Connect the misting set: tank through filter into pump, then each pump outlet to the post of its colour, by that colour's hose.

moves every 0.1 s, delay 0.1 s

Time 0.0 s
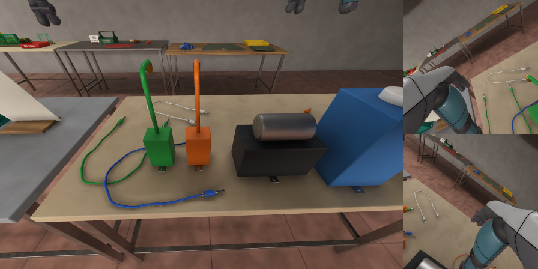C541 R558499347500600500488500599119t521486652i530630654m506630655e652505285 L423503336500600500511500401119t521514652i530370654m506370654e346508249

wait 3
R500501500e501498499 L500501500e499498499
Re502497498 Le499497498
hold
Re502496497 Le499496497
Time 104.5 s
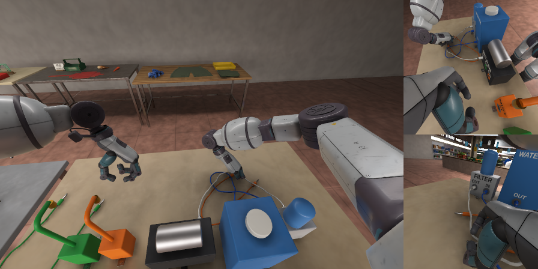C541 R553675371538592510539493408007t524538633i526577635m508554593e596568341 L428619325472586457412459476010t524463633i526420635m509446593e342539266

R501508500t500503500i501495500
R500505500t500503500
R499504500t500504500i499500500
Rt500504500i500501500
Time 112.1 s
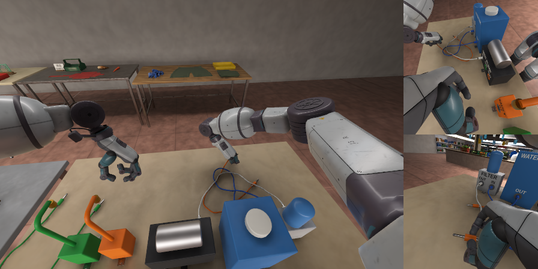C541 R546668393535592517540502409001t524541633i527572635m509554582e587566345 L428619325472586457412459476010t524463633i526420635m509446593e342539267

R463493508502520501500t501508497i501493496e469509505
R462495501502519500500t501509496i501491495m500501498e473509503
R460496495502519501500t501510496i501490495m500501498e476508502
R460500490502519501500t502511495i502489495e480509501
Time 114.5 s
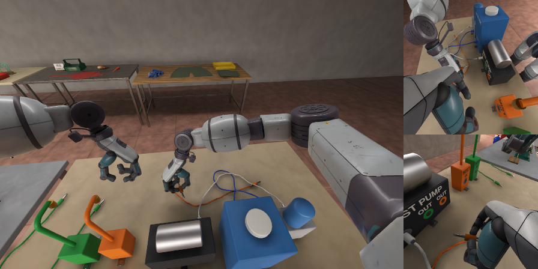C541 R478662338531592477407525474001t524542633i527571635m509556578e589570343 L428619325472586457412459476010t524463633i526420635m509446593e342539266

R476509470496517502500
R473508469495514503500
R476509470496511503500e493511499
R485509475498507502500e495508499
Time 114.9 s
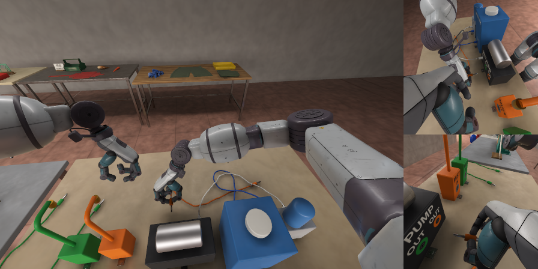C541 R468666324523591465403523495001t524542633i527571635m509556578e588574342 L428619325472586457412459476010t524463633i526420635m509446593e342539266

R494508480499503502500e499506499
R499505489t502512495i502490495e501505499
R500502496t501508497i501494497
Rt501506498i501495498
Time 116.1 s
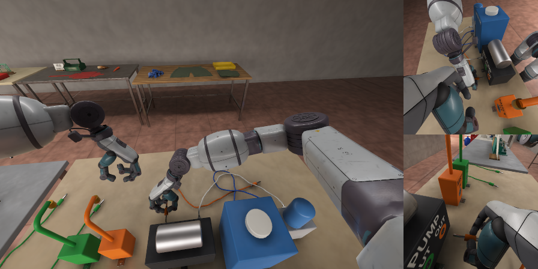C541 R465669317520591463402521499002t525541633i527572636m509556578e587577342 L428619325472586457412459476010t524463633i526420635m509446593e342539266

hold
Ri501497499m500500501
hold
Ri500496498m500500502
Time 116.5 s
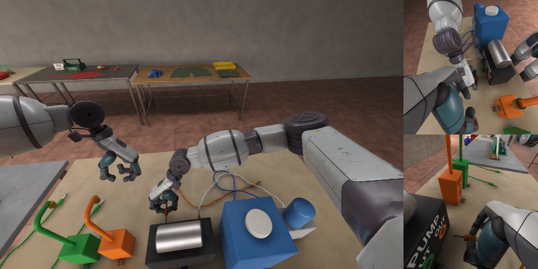C541 R465669317520591463402521499002t525541633i527572636m509556580e587577342 L428619325472586457412459476010t524463633i526420635m509446593e342539266

R500499499500501500500t501503499
R500498494499501500500
R501497489499501500500
R501497486499501500500
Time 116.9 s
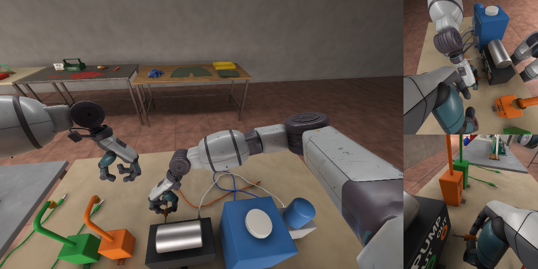C541 R465668315519590462402521500002t525541633i527572636m509556581e587577342 L428619325472586457412459476010t524463633i526420635m509446593e342539266

R501497486
R501498488
R501499490
R501500494499500500500
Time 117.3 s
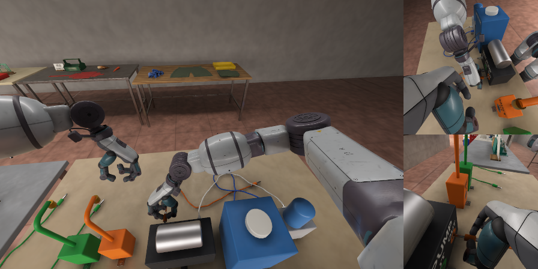C541 R465667310519590461402521501002t525541633i527572636m509556581e588577342 L428619325472586457412459476010t524463633i526420635m509446593e342539266

hold
hold
hold
hold
R500501497t500504498i501495497m500499501
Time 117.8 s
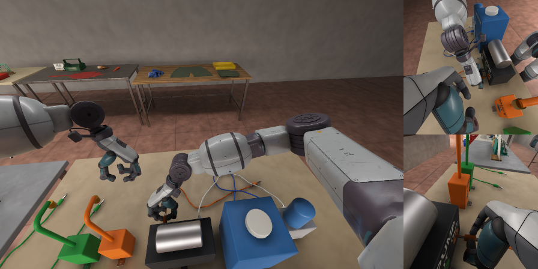C541 R466667309519590461402521501002t525541633i527572636m509556581e589577341 L428619325472586457412459476010t524463633i526420635m509446593e342539266

R500502493t501508496i502492495e498498501
R500501493t501512495i502488494m500500499
R501500495t502513494i502488493
R501500493t503515493i503486492m500501498
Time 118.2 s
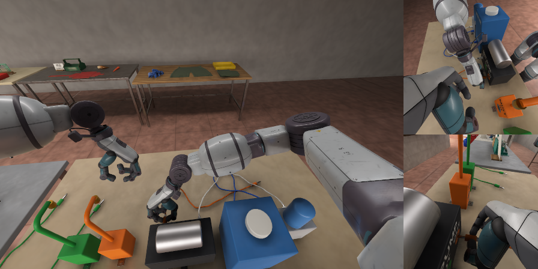C541 R466667307519590461402521501001t524542633i527571635m509555581e588576341 L428619325472586457412459476010t524463633i526420635m509446593e342539266

R502500491t503517492i503484491m500501498
R503500490t504520490i504482489
R503500489t505521489i503480488
R502499490t505523487i503477485
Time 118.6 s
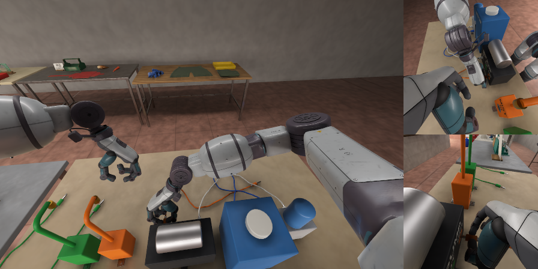C541 R466668305519590460402521501000t523543632i528571635m509556579e589577341 L428619325472586457412459476010t524463633i526420635m509446593e342539266

R501498490i505477486
R500499487t506523487
R499500485i505477485
R500502484
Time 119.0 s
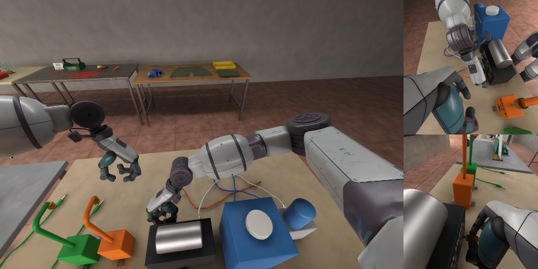C541 R466667303519590460402521501000t521543632i527572636m509556579e589577340 L428620325472586457412459476010t524463633i526420635m509446593e342539265

R502502483
R503501483
R502500487
R502500490
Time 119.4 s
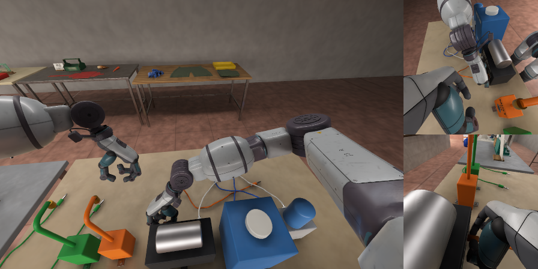C541 R467668301519590461402521501000t520544632i527572635m509556579e589578341 L428619325472586457412459476010t524463633i526420635m509446593e342539266

hold
hold
hold
R501500494
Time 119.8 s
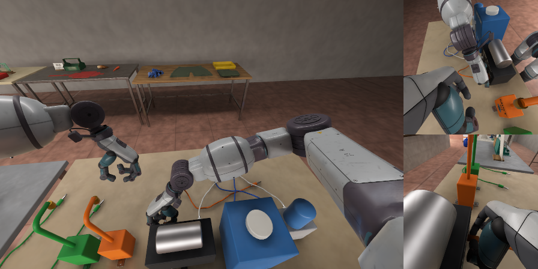C541 R467667301519590460402521501000t520544632i527572635m509556579e590578340 L428619325472586457412459476010t524463633i526420635m509446593e342539265

R500500497
R499500501
R498500503
R498500503
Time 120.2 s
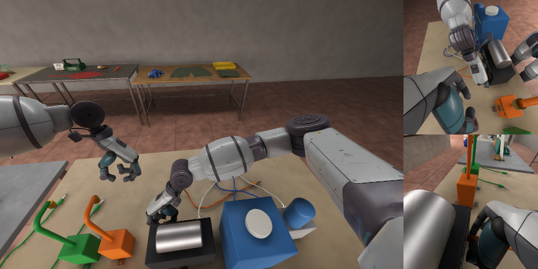C541 R467668302519590460402521501000t521543632i527571635m509556579e589578341 L428619325472586457412459476010t524463633i526420635m509446593e342539266

hold
hold
R499499502t504518491i503483490
Rt501506497i501494497
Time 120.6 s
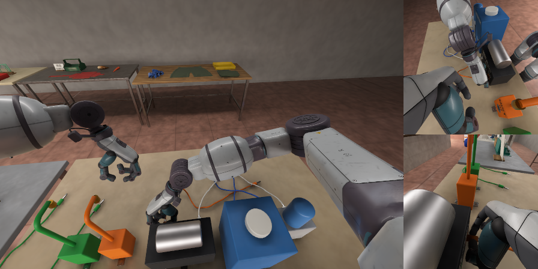C541 R466668302519590461402521500000t521543633i527571635m509556579e589578341 L428619325472586457412459476010t524463633i526420635m509446593e342539266

R498498502t500499500i499500500
R499498501i499501500
R499498501t500499500
Ri500501499
